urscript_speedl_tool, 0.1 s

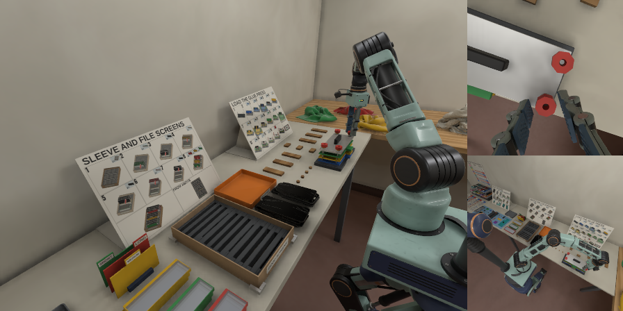R 538 427 1103, 0 100 1, 2 -1 100, 38. Base. Camera 1360, -2 44 90, 100 5 0

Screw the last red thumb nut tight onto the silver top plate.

speedl(in_tool([0.000, 0.000, 0.000, -0.01, 0.01, -2.12]), a=5)
rq_move(184)
set_base([0.000, 0.000, 0.00])
